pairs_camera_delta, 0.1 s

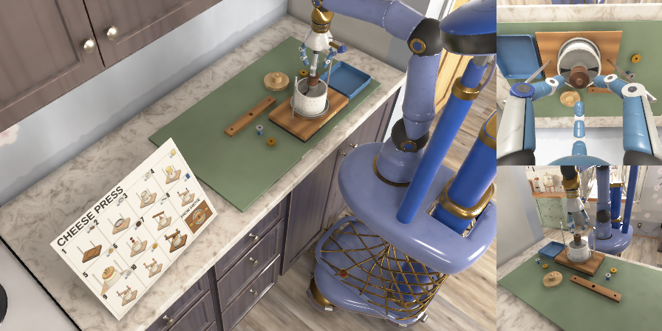R 221 -330 1534, 0 62 78, -96 23 -18, 51, tips 0 -34 146, 29 17 146, -29 17 146. Base. Camera 1231, -1 -62 -78

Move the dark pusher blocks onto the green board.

position x=+1 y=+12 z=+15 rotation rx=+0.0 ry=+0.1 rz=+0.1 grip=+1 thumb thumb_x=+0 thumb_y=+0 thumb_z=+0 index index_x=-1 index_y=+0 index_z=+0 middle middle_x=+0 middle_y=+0 middle_z=+0 | base forward=+0 left=+0 turn_left=+0.0
